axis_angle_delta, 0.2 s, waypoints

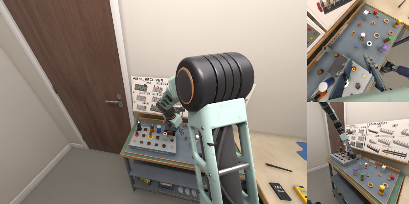R 510 66 165, 23 -38 -89, -67 -73 14, 44. Base. Camera 8 151 714, 82 15 -55, 18 -98 0

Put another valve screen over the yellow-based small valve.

position: 0.0 -1.8 -0.4; rotation: 0.36 0.45 0.82 9.2
base: 0.0 0.0 0.0
